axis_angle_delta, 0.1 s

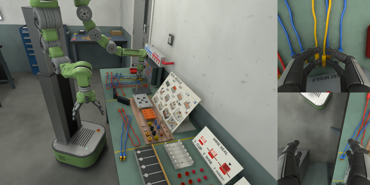R 406 -419 187, 0 0 -100, 82 57 0, 126, tips 18 -74 147, 18 74 147, -18 74 147, -18 -74 147. L 492 439 27, -8 -2 -100, -25 97 0, 13, tips 19 14 146, 18 -15 146, -18 -13 146, -18 14 147. Base. Camera 801 -1021 756, -17 83 -52, 97 24 6

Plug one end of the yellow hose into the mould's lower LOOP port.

right position: 0.0 0.0 0.0
left position: 0.1 -0.8 -0.2; rotation: 0.00 0.00 -1.00 4.9; gripper: 0.6; thumb: 0.0 -0.4 0.0; index: 0.0 0.4 0.0; middle: 0.0 0.2 0.1; ring: 0.0 -0.3 0.0
base: 0.0 0.0 0.0
